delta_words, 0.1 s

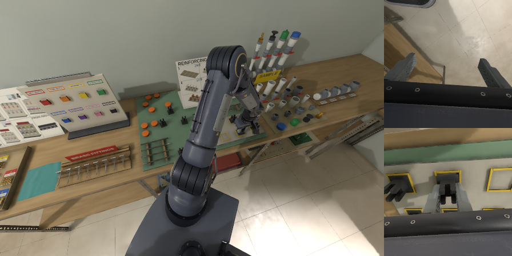R 291 690 479, 6 99 13, -95 9 -28, 24. L -463 482 -263, 0 100 0, -41 0 -91, 110. Base. Head -66 54. Camera 745, 0 81 58, 100 0 0

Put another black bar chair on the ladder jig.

R left 1 down 4 tipnear 1 close 24 L right 0 B500500500
